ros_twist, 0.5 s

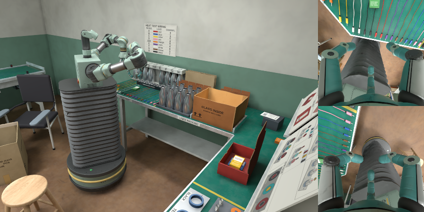R 359 -169 271, 0 -1 -100, -94 -34 0, 40, tips 0 -28 133, 24 14 133, -24 14 133. L 358 172 270, 0 0 -100, 94 -34 0, 81, tips 0 49 147, 42 -25 147, -42 -25 146. Base. Camera -158 -1810 801, 37 83 -41, 92 -40 1

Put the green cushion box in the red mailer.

right_twist: {linear: {x: 0.004, y: -0.004, z: -0.002}, angular: {x: 0.00, y: 0.00, z: 0.00}}
right_gripper: {position: 0.040}
right_thumb: {thumb_x: 0.000, thumb_y: 0.000, thumb_z: 0.000}
right_index: {index_x: 0.000, index_y: 0.000, index_z: 0.000}
right_middle: {middle_x: 0.000, middle_y: 0.000, middle_z: 0.000}
left_twist: {linear: {x: 0.004, y: -0.004, z: -0.001}, angular: {x: 0.00, y: 0.00, z: 0.00}}
left_gripper: {position: 0.082}
left_thumb: {thumb_x: 0.000, thumb_y: 0.000, thumb_z: 0.000}
left_index: {index_x: 0.000, index_y: 0.000, index_z: 0.000}
left_middle: {middle_x: 0.000, middle_y: 0.000, middle_z: 0.000}
cmd_vel: {linear: {x: -0.015, y: 0.010}, angular: {z: 0.037}}
